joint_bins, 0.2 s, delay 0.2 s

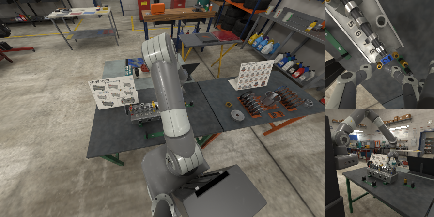R joints 1 40 -36 112 24 46 -18, 494 -250 205, 0 0 -100, 60 -80 0, 18, tips 0 -22 176, 30 124 157, 0 20 178, -30 122 159. Torso joints 900. Base. Head -26 55. Camera 5 124 959, 52 -25 -82, -44 -90 0

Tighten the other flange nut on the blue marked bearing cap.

146 123 151 128 107 122 57 30 128 128 128 128 128 128 128 128 128 128 129 127 129 128 128 128 128 128
